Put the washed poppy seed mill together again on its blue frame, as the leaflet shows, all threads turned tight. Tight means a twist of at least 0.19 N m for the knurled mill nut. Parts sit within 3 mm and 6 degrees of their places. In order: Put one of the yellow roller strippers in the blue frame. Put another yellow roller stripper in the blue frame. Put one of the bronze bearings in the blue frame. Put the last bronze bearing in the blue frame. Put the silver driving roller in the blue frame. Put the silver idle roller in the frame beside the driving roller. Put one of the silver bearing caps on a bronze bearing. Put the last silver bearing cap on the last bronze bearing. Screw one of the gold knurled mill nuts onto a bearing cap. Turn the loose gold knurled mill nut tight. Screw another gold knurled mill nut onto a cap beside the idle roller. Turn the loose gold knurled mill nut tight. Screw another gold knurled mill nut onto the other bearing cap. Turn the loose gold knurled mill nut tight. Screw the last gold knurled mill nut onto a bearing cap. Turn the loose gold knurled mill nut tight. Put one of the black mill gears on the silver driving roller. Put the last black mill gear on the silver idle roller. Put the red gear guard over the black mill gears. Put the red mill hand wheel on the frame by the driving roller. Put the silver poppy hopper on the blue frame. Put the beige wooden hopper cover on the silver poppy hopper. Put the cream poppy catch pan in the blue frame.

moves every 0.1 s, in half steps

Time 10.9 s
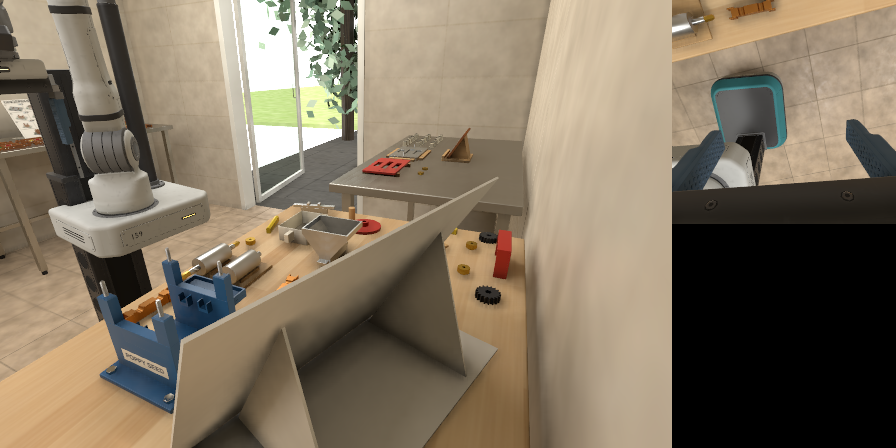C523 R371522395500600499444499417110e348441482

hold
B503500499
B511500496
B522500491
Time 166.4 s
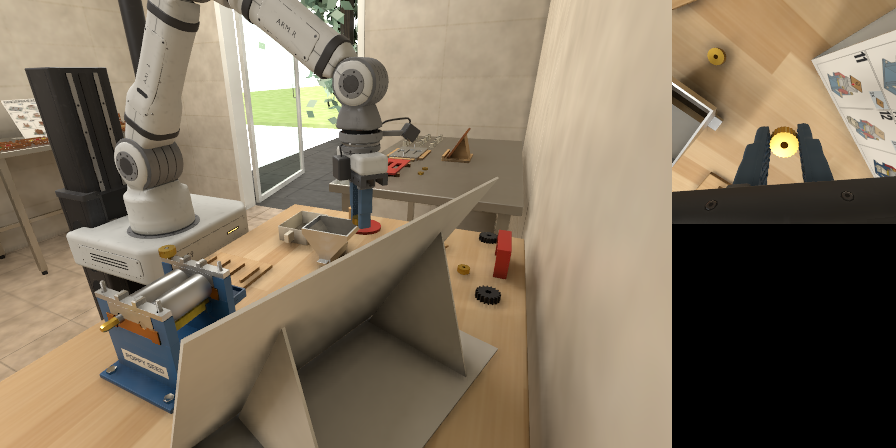C523 R504558396501600500540500408024e432453432

R417476447498414501500
R417476447501414502500
R417478447501416502500
R418480448500418500500
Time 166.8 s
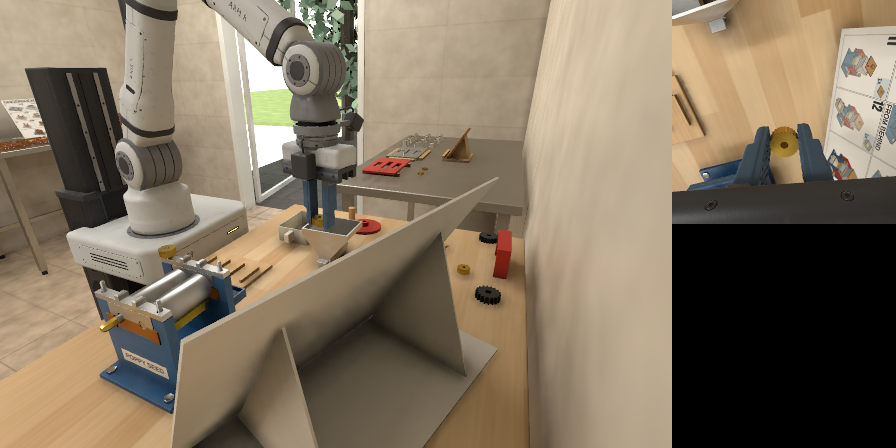C523 R487553386500600501584500446024e421449432

R420482447499418498500
R420484447498418501500
R416486445498418501500
R416488445500422500500
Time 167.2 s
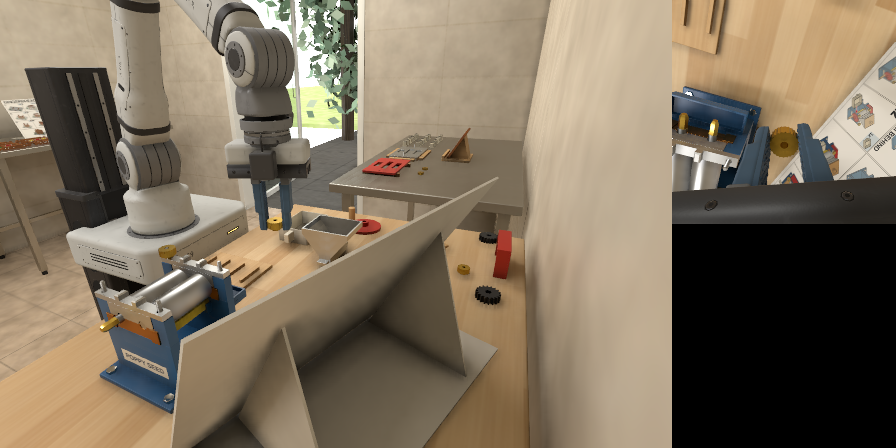C523 R470550375500600500600500501024e412446431

R413494444500436500500
R416504445498454501500
R438518460498476501500
R465530480
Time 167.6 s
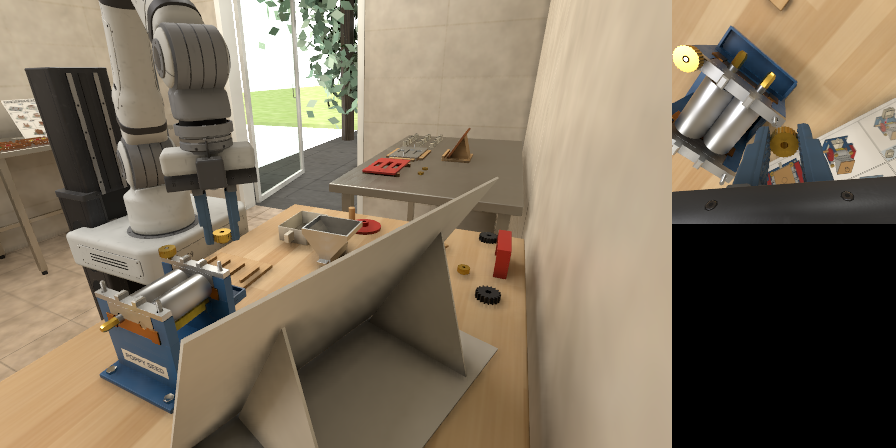C523 R454551365501600500594499534024e407445430

R488524493
hold
R500500500500500500500
hold
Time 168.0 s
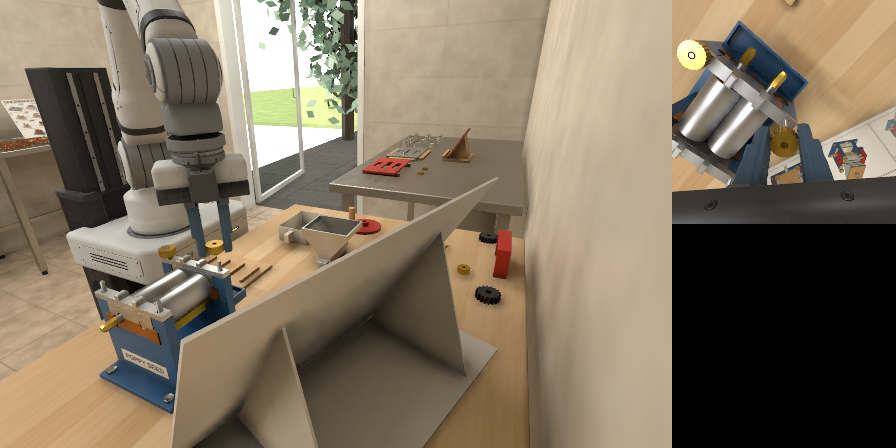C523 R452554365500600500594500535024e407446428

hold
hold
R500508500
R502516499
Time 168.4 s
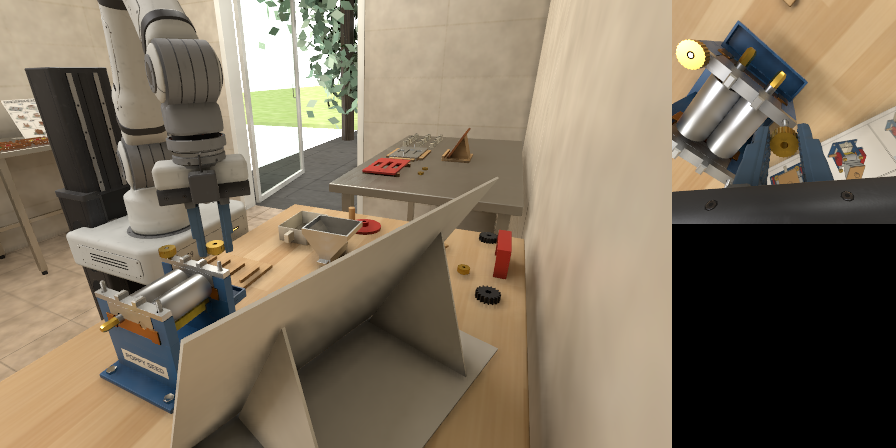C523 R453554364500600500594500535024e407446428

R502520499
R500516500
R498510501
hold
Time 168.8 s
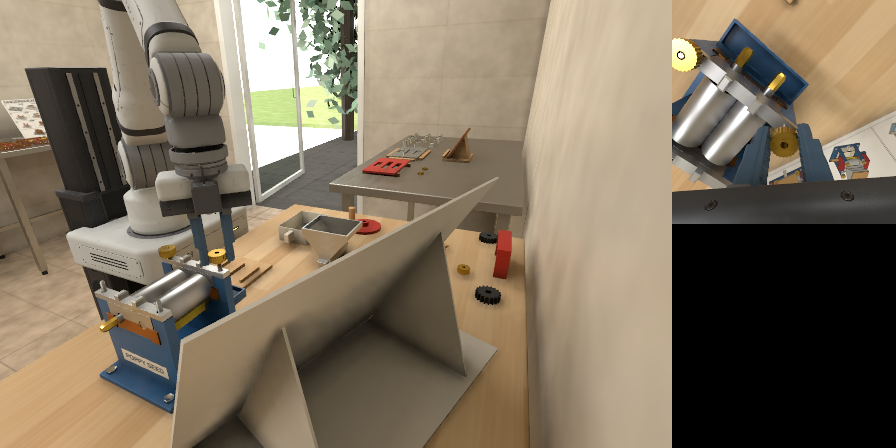C523 R453557364500600500594500535024e408447427

hold
R500510500
R500516500503500501500
R500520500
R500524500503506501500
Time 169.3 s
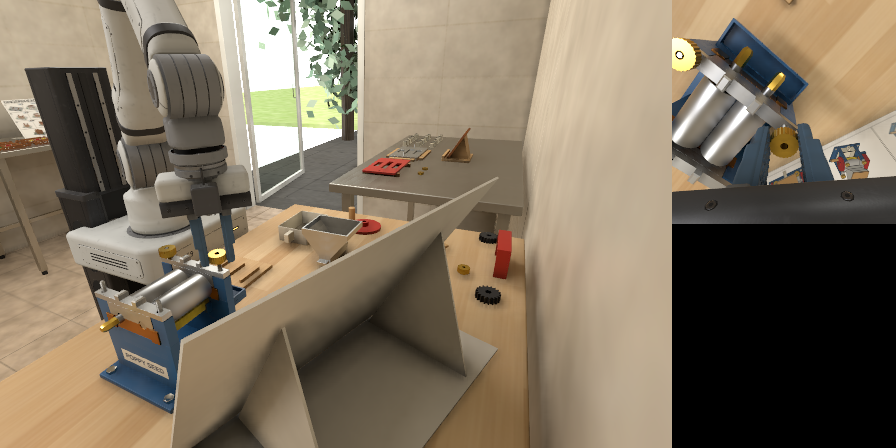C523 R453558364501600500594499534024e409447426

R499520503501548502500
R500508500498594501500
R499504498499622503500
R499504498501628502500
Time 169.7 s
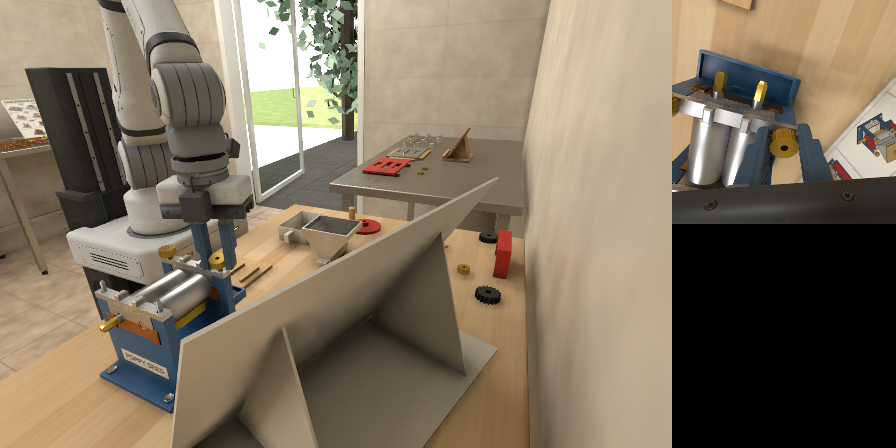C523 R453560365501600500598499482023e409447425

R497504499501630502500
R497504499501628502500
R497504499502628503500
R497502499502628503500
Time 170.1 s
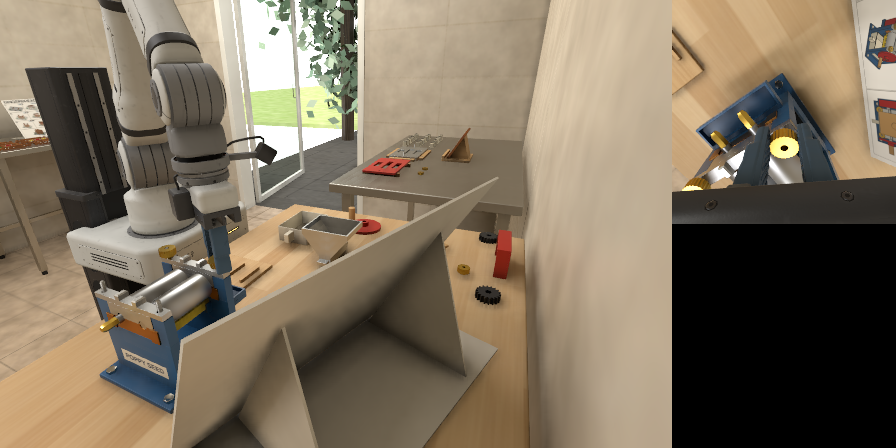C523 R453560364501600500548500412023e409447425

R496502501501630502500
R496502501501630502500
R496502501501630502500
R497502502501628502500
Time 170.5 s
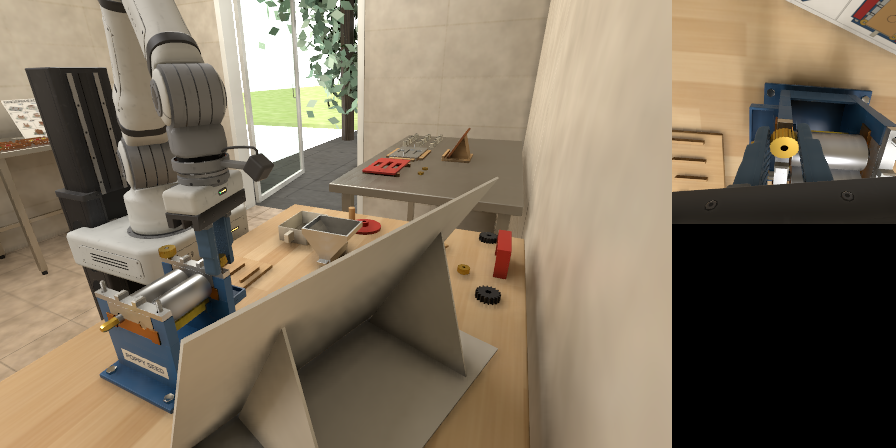C523 R453560364500600500462500408023e410447425

R497502502501628502500
R497502502501628502500
R497502502501630502500
R498502504501630502500
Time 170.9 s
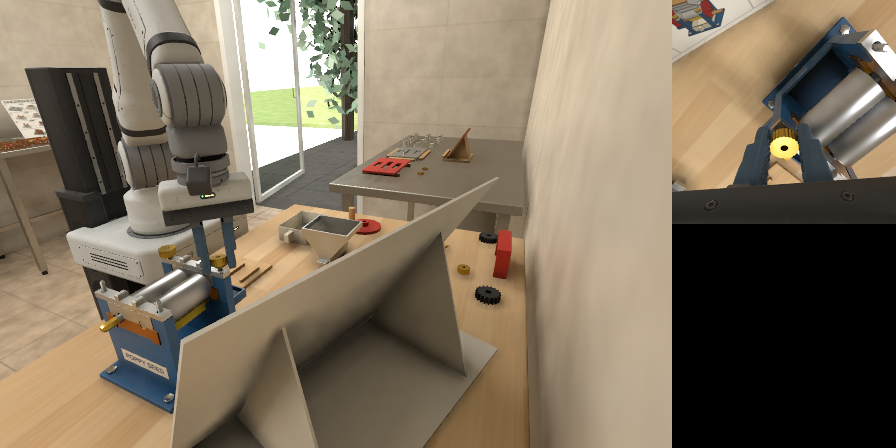C523 R453560364500600500404500472023e410447425

R498502504501628502500
R498502504500628500500
R498502504500630500500
R499502503501630502500
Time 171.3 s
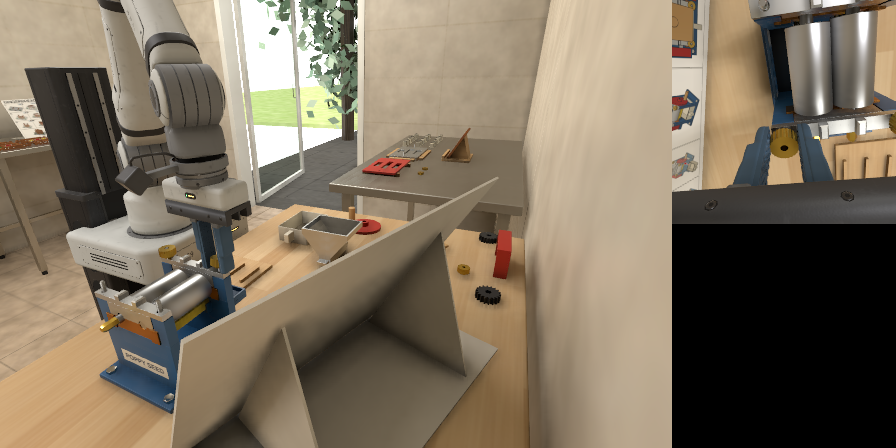C523 R453560364501600500418500557023e409447425

R499502503501628502500
R499502503499628503500
R501502502499628503500
R501502502501628502500
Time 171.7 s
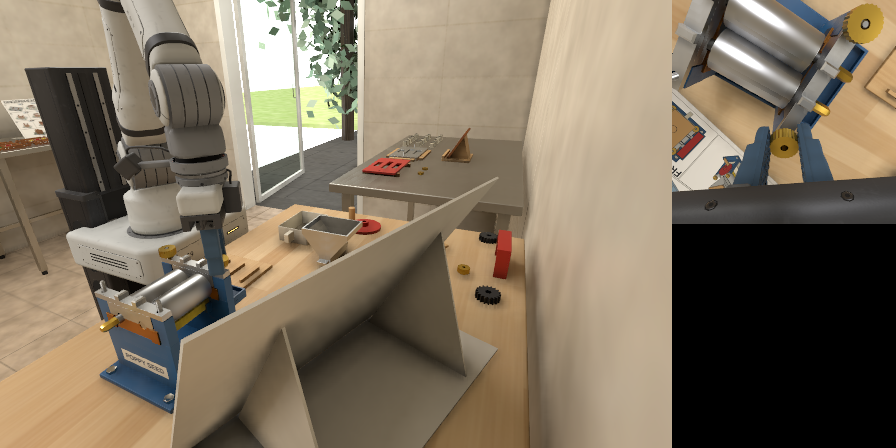C523 R453560364500600501492499600024e410447425

R501502502500630500500
R501502502499622503500
R502502499499580503500
hold
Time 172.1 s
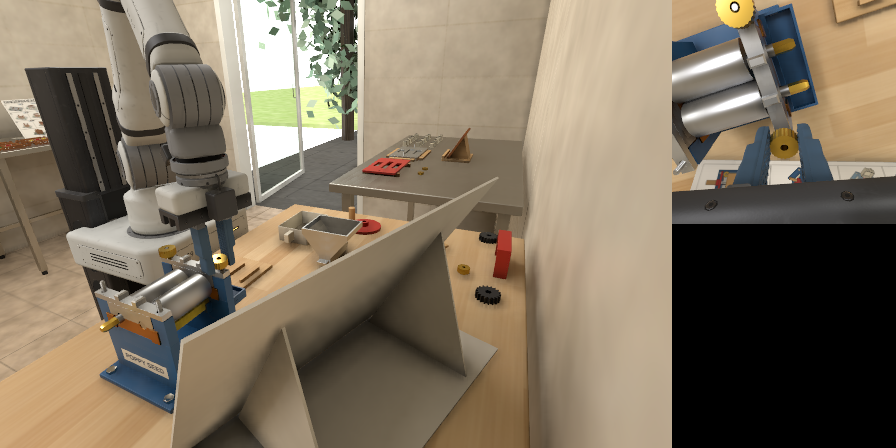C523 R453560364500600500565500576023e410447425

R502500499
hold
hold
R502502499500500500510
R502502499500500500509
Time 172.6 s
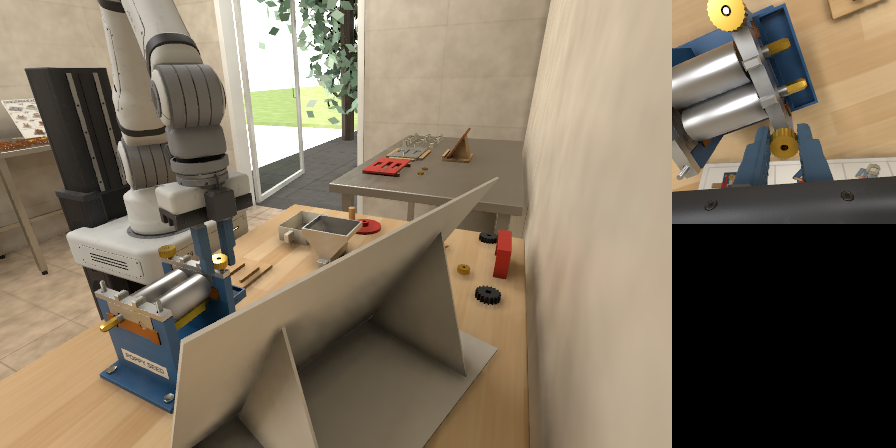C523 R453560364500600500567500575025e410447425

hold
R500498500
R498498501502478499500
R500498500502438499500
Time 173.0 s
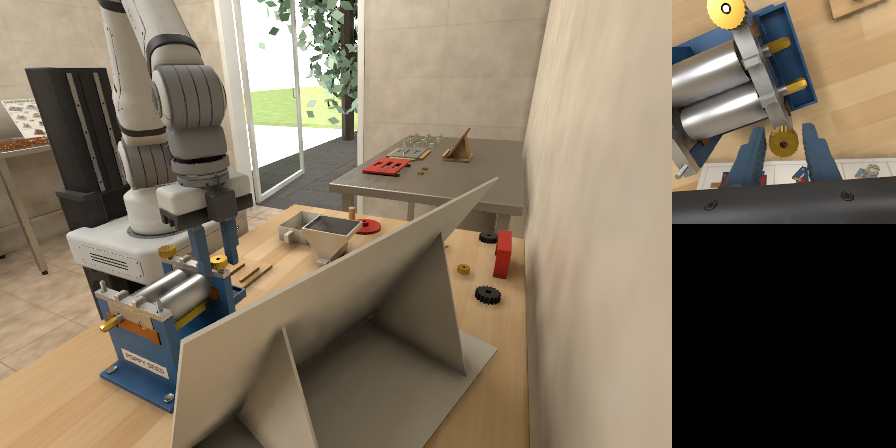C523 R453560364500600501563499578032e410447425

R500500500500408500500
R500500500499396498500
R498500501499394498500
R499500498502394499500
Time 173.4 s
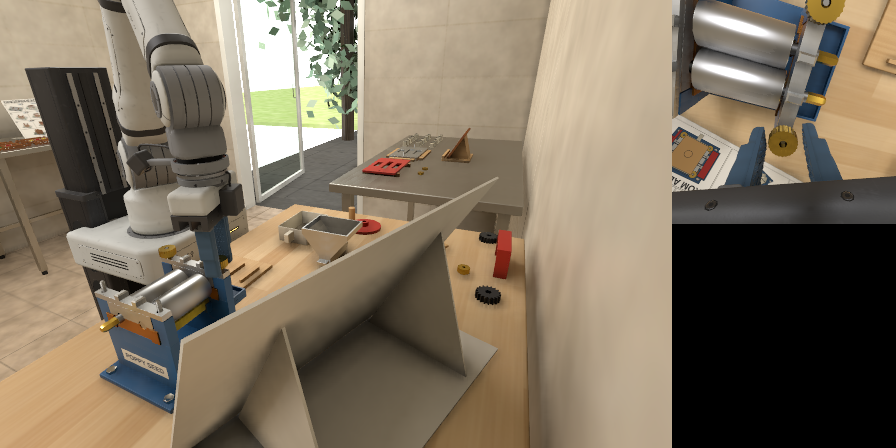C523 R453560364500600500500500600032e410447425

R500500500500394500500
R500500500500396500500
R500498500501396497500
R500498500501394497500
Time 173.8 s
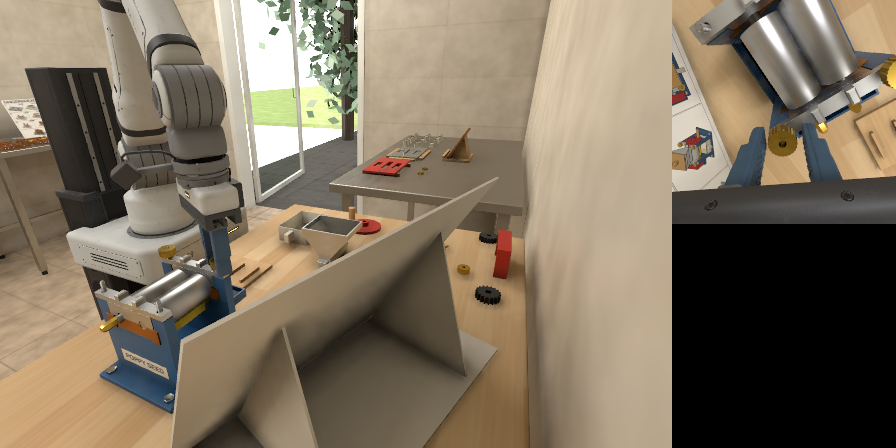C523 R453560364500600501433500574032e410447425

R500502500500416500500
R498506501500456500500
R500510500
R500510500
